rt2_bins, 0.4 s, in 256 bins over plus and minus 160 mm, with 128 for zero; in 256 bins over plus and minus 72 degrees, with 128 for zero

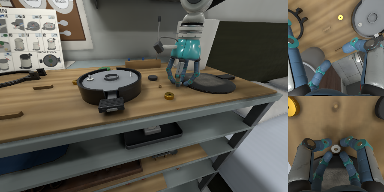R 490 -121 25, 0 1 -100, 86 -51 -1, 26, tips 0 -20 123, 20 0 124, 0 20 123, -20 0 123. L 429 269 280, 21 0 -98, 49 -86 11, 34, tips 0 24 112, 95 0 110, 0 -23 112, -96 0 108. Base. Head 0 32. Camera 167 0 164, 85 0 -52, 0 -100 0

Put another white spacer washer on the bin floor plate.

0 128 128 128 128 128 128 227 128 132 128 123 128 128 128 123 128 132 128 128 128 128 128 128 128 128 186 128 128 128 128 128 128 128 128 128 128 128 128 128 128 128 128 128
